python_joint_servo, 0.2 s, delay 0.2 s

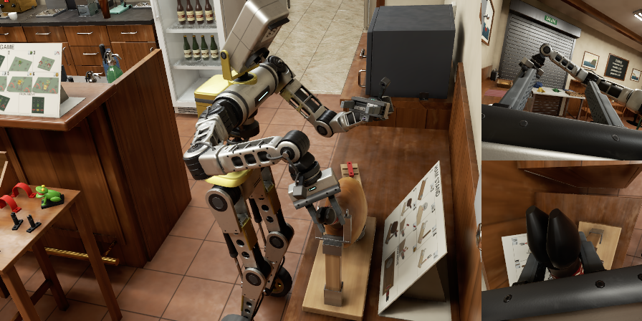R joints 109 69 -88 69 86 -85 -115, 529 -524 381, 43 -5 -90, -83 -42 -37, 40. L joints 46 -2 -21 81 119 -65 120, 465 -88 465, -18 -90 40, -98 21 1, 70. Torso joints 472. Base. Camera 813 -1372 1122, -44 73 -53, 89 45 -11
right.servo_j([1.906, 1.199, -1.543, 1.196, 1.510, -1.486, -2.001])
right.gripper.move(0.040)
left.servo_j([0.810, -0.040, -0.366, 1.415, 2.081, -1.143, 2.088])
left.gripper.move(0.070)
torso.move(0.472)
base.move(0.000, 0.000, 0.000)

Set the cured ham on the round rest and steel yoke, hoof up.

right.servo_j([1.805, 1.206, -1.528, 1.098, 1.614, -1.411, -2.084])
right.gripper.move(0.029)
left.servo_j([0.809, -0.038, -0.364, 1.418, 2.082, -1.143, 2.089])
